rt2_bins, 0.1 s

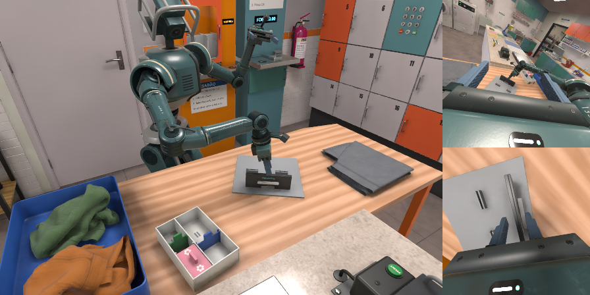R 537 -262 942, 24 4 -97, 17 -99 0, 36. L 412 237 1337, 41 -91 -7, -89 -41 21, 110. Base. Camera 634 -1120 1536, -28 82 -50, 95 31 -2

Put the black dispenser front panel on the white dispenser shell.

0 128 128 123 128 128 128 171 128 128 128 128 128 128 0 128 128 128
